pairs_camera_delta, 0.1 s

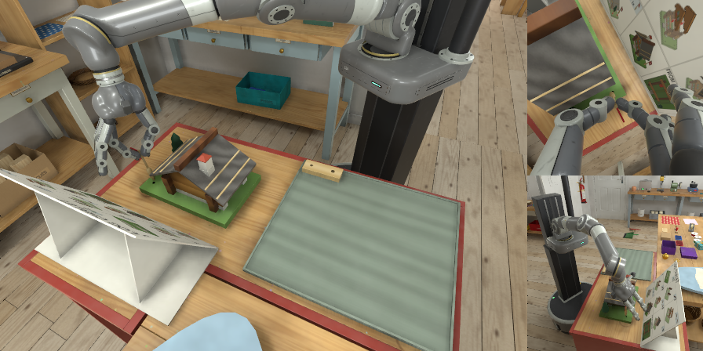R -320 -64 775, 14 84 53, -85 37 -37, 0, tips 0 -13 175, 30 95 176, 0 11 178, -30 95 176. Camera 633, -5 -70 -71

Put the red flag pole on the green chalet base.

position x=+0 y=+1 z=+1 rotation rx=-0.4 ry=-0.4 rz=+0.4 thumb thumb_x=+0 thumb_y=+11 thumb_z=-5 middle middle_x=+0 middle_y=-17 middle_z=-8 ring ring_x=+0 ring_y=+1 ring_z=+0
